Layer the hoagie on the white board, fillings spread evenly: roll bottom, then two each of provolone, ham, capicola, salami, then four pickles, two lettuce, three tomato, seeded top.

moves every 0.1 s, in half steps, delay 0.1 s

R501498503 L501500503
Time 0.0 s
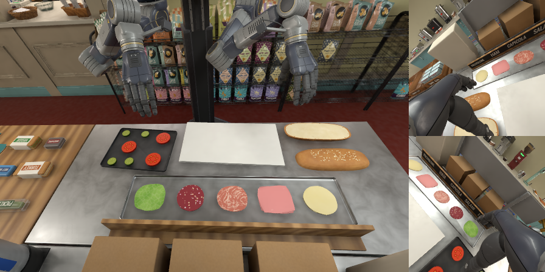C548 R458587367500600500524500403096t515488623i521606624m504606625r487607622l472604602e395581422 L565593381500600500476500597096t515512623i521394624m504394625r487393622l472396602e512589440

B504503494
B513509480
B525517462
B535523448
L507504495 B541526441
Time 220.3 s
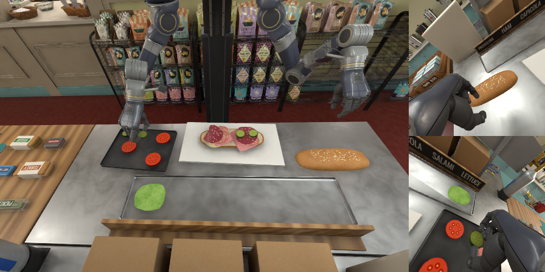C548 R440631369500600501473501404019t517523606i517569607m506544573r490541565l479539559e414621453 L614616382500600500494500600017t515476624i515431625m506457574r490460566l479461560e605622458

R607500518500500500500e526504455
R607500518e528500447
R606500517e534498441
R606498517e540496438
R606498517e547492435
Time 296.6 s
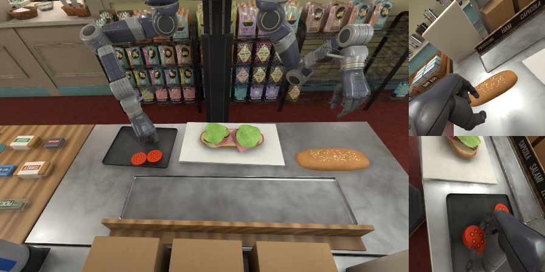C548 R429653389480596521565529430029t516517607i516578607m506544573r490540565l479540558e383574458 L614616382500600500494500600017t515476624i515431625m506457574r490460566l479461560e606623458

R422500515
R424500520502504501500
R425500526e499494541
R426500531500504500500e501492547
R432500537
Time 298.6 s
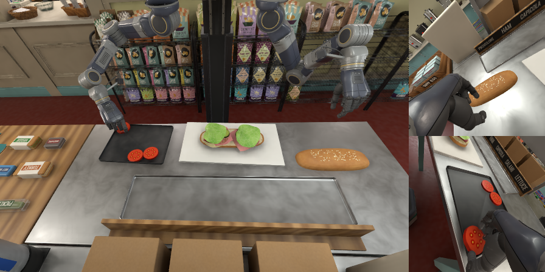C548 R399652402496600504565506424035t516512614i515581615m506543574r490540566l478539559e388581491 L614616382500600500494500600017t515476624i515431625m506457574r490460566l479461560e606623458

Rt497495504i500505504
R499498502t499495503
R499490502500500500500t497495503
R499480502t499496501e496480502
R501470503t501499500e494468503
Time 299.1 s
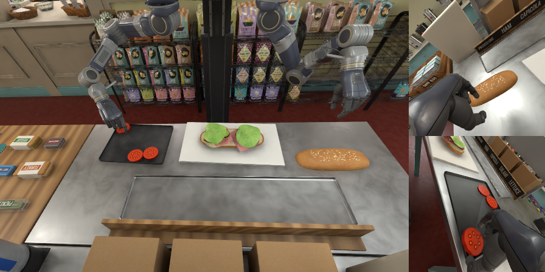C548 R399649402500600500565500424044t513506619i515587620m506543574r490540566l478539559e389580494 L613616382500600500494500600017t515476624i515431625m506457574r490460566l479461560e606623458

R501472503t502501499e495474501
hold
R502496501
hold
hold
R514498492
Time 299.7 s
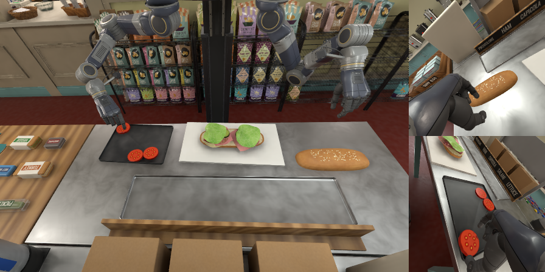C548 R399645402500600499565499424043t515507618i515587620m506543574r490540566l478539559e388575494 L613616382500600500494500600017t515476624i515431625m506457574r490460566l479461560e606623458

R528496479
R540496470
R549498464
R556502459502500501500e484490452
R559508458e485490443
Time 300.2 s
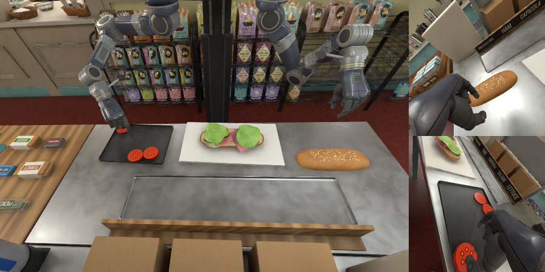C548 R409645394500600500565500424043t515507618i515587620m506543574r490540566l478539559e385574485 L614616382500600500494500600017t515476624i515431625m506457574r490460566l479461560e606623458

R553516461e489500447
R541524468e494510455
R526528483
R514528492499500502500
R505520499
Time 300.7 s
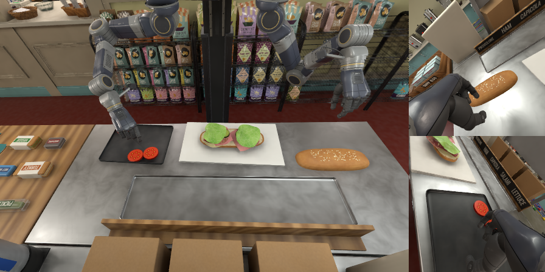C548 R420650386500600501565501424043t515507618i515587620m506543574r490540566l478539559e383576475 L614616382500600500494500600017t515476624i515431625m506457574r490460566l479461560e606623458

R502512501
hold
hold
R501508498
R504508493
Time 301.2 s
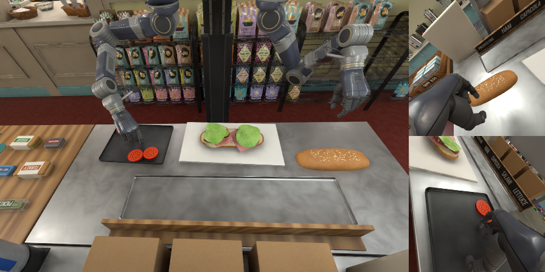C548 R421652385499600500564500424043t515507618i515586619m506543574r490540566l478539559e383577474 L614616382499600500494500600017t515476624i515431625m506457574r490460566l479461560e606623458

R511508485t501501500
R515508478
R517508475i499504500
R517508478i499505500
R514508483
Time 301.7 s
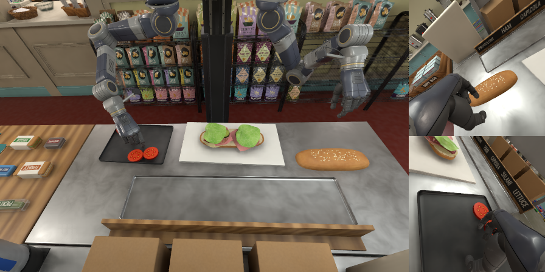C548 R424652381499600500565500424042t515507618i515583619m506543574r490540566l478539559e383578469 L614616382500600500494500600017t515476624i515431625m506457574r490460566l479461560e606623458

R509508489t500502500i500505500
hold
R500506500i500504501
R500498500t499501500e499490495
R502486501e497482498
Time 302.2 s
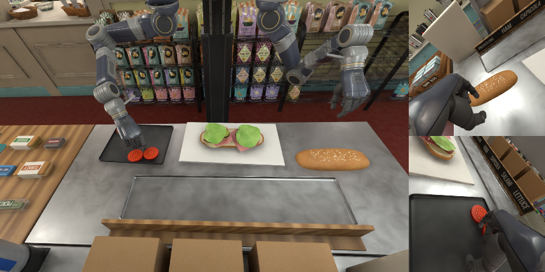C548 R426652378499600500565501424042t516508618i515587619m506543574r490540566l478539559e383577465 L614616382500600500494500600017t515476624i515431625m506457574r490460566l479461560e606623458

R501468503
R498456503t500499500i500498500
R500468504i500497500
hold
hold
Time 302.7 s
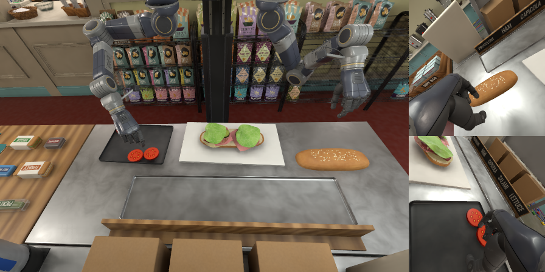C548 R426645378499600500565501424043t515508618i515587620m506543574r490540566l478539559e382572466 L614616382500600500494500600017t515476624i515431625m506457574r490460566l479461560e606623458

R500500500
hold
hold
R489498498502500501500
R478496494503500502500
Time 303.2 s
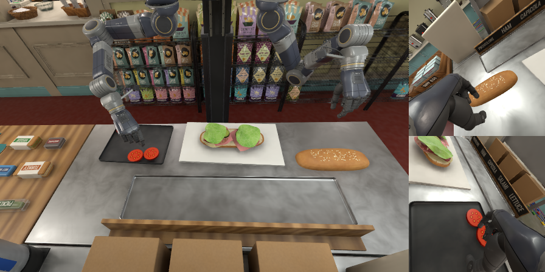C548 R426645378499600500565501424043t515507618i515587620m506543574r490540566l478539559e382573466 L614616382500600500494500600017t515476624i515431625m506457574r490460566l479461560e606623458

R468496488505500503500
R459498483504500505500
R450500478506500506500e501496475
R445502475506500506500e502498469
R451506474506500506500e503500467
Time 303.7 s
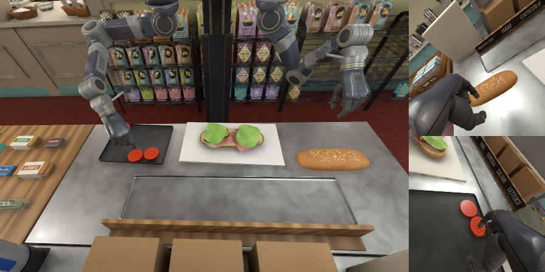C548 R416645374496600505564506424043t515507618i515587620m506543574r490540566l478539559e382572462 L614616382500600500494500600017t515476624i515431625m506457574r490460566l479461560e606623458

R461514475505500503500e505506464
R476518477504500505500
R488520484504500505500
R497518494502500504500
R499512497
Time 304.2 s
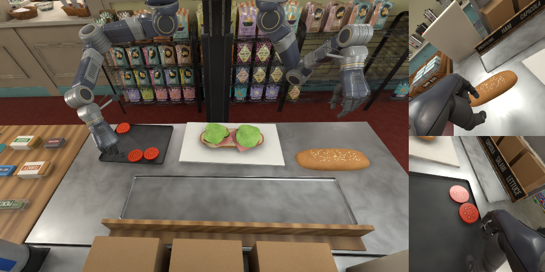C548 R407649367492599510564513424043t515507618i515587620m506543574r490540566l478539559e384573454 L613616382500600500494500600017t515476624i515431625m506457574r490460566l479461560e606623458

R500504493
R500500488
R501498482
R499498478
R498498476
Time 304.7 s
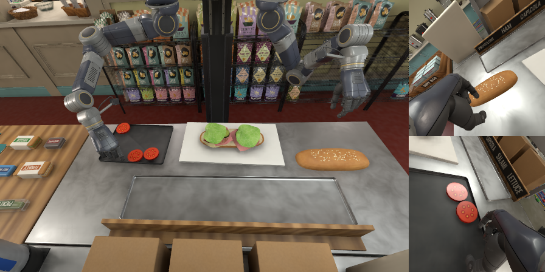C548 R406650364491599511564514425042t515507618i515586620m506543574r490540566l478539559e385575449 L614616382500600500494500600017t515476624i515431625m506457574r490460566l479461560e606623458

R498500476
R500500479i500501499
R499498486
R500490496
R500480507i500501500e495480504
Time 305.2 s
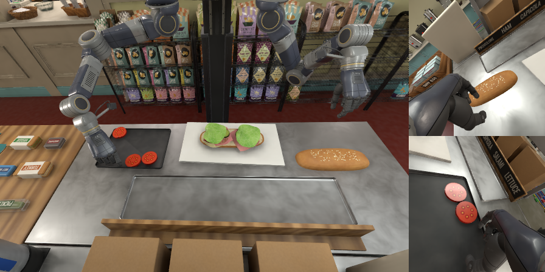C548 R406650358491599511564514425042t515507618i515586619m506543574r490540566l478539559e386576445 L614616382500600500494500600017t515476624i515431625m506457574r490460566l479461560e606623458

R502464517
R501454522
R501468514
hold
hold
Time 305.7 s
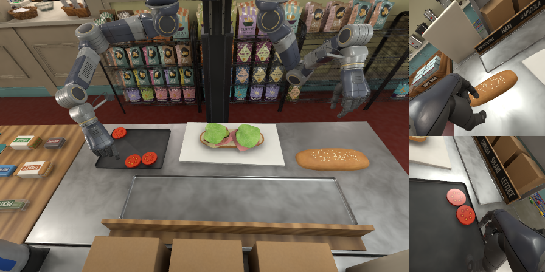C548 R406642361491599510564514424043t515507618i515587619m506543574r490540566l478539559e384570448 L614616382500600500494500600017t515476624i515431625m506457574r490460566l479461560e606623458

hold
R495498516500490500500
R490498533500480500500
R483498546501472498500
R479498552499466497500e496508528
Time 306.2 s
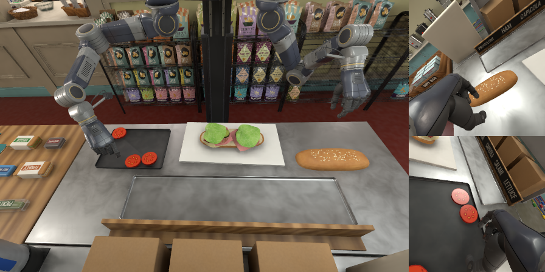C548 R405642364490599510569514429043t515507618i515587619m506543574r490540566l478539559e384571450 L614616382500600500494500600017t515476624i515431625m506457574r490460566l479461560e606623458

R475498559499464497500e495506532
R475500564500462500500e495502532
R475500564500462500500
R473500563499462497500
R473500558499462497500
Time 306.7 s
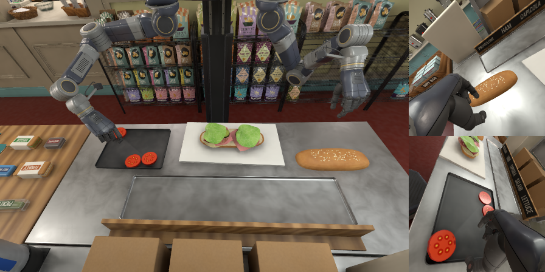C548 R398642380489599506589513457043t515507618i515587619m506543574r490540566l478539559e383573460 L614616382500600500494500600017t515476624i515431625m506457574r490460566l479461560e606623458

R474500552501462498500
R479500544501462498500e499492502
R482502536500466500500
R483504525500480500500
R488504516
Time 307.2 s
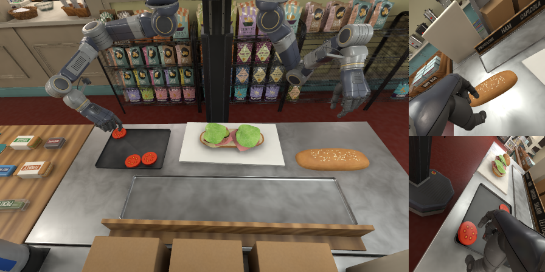C548 R391643393489599501599511492043t515507618i515587619m506543574r490540566l478539559e382573464 L613616382500600500494500600017t515476624i515431625m506457574r490460566l479461560e606623458

R493500508500498500500
hold
hold
R502500501
hold
hold
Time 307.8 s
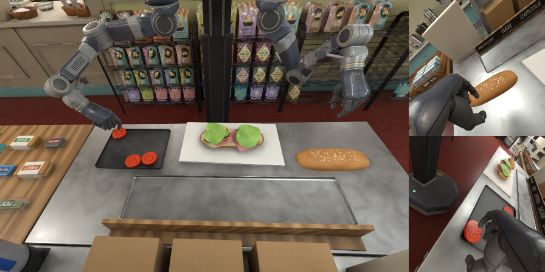C548 R390644394489599501599511494043t515507618i515587619m506543574r490540566l478539559e382574464 L614616382500600500494500600017t515476624i515431625m506457574r490460566l479461560e606623458

R498498487500502507500
R494500474501502514500
R493510480501500514500
R493518492500500512500
R495518501
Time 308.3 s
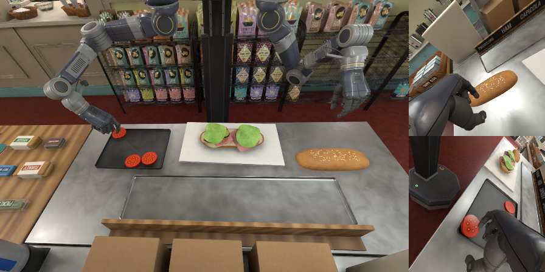C548 R388645390481598502598519493043t515507618i515587619m506543574r490540566l478539559e383573461 L614616382500600500494500600017t515476624i515431625m506457574r490460566l479461560e606623458

R498514503
R499512506
R500508507
R504504509e499492506
R511500509e499492506
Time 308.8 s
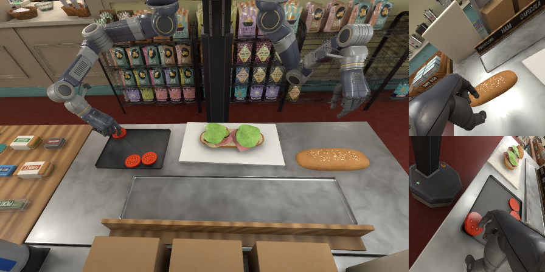C548 R388649391480598502598521493043t515507618i515587619m506543574r490540566l478539559e383575461 L613616382500600500494500600017t515476624i515431625m506457574r490460566l479461560e606623458

R518500508i500500501
R526500508
R528500507
R527500506
R519498504
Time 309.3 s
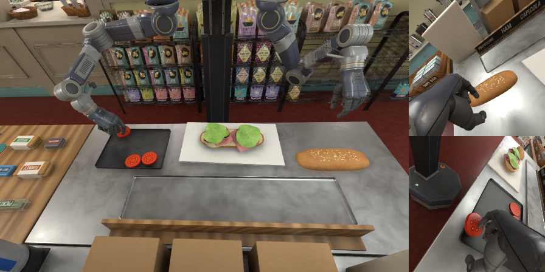C548 R394649393479598502598521493042t515507618i515585620m506543574r490540566l478539559e383574464 L614616382500600500494500600017t515476624i515431625m506457574r490460566l479461560e606623458

R508496502i500502500
R504484500
R508472502501498498500
R521472508500492488500e499494502
R534478513499486478500e500504500
